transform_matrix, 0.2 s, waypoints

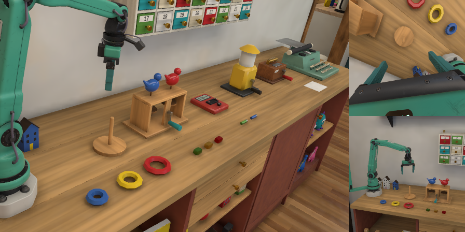R 249 290 1148, -2 -2 -100, 2 -100 2, 110. Camera 300 -848 1636, 14 88 -46, 98 -7 16
matrix: 1.000 0.020 -0.019 0.249 0.020 -1.000 -0.022 0.290 -0.020 0.022 -1.000 1.148; gripper: 0.110

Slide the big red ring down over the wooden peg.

matrix: 0.991 0.094 -0.095 0.288 0.086 -0.993 -0.083 0.269 -0.102 0.074 -0.992 1.106
